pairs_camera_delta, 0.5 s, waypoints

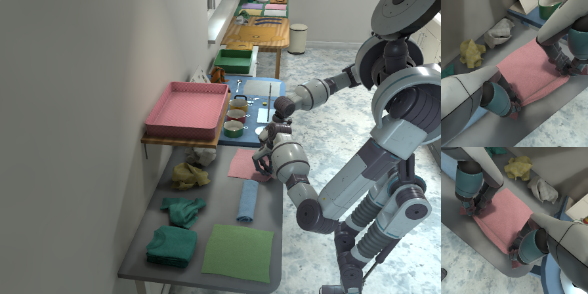R 271 24 1945, 31 81 50, -95 27 14, 0, tips 21 46 154, 29 61 154, 4 61 154. L 230 115 1816, 31 82 49, 90 -9 -43, 0, tips 22 -48 154, 31 -62 155, 5 -59 154. Base. Camera 1892, -1 -83 -56

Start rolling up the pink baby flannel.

R: position x=-8 y=-3 z=+3 rotation rx=-0.5 ry=+3.5 rz=-4.9 thumb thumb_x=+5 thumb_y=+35 thumb_z=-15 index index_x=-2 index_y=-22 index_z=-10 middle middle_x=+2 middle_y=-9 middle_z=-5 | L: position x=-9 y=-2 z=+1 rotation rx=-0.9 ry=+3.3 rz=-4.9 grip=+1 thumb thumb_x=+4 thumb_y=-34 thumb_z=-15 index index_x=-3 index_y=+22 index_z=-11 middle middle_x=+2 middle_y=+9 middle_z=-5 | base forward=+0 left=+0 turn_left=+0.0
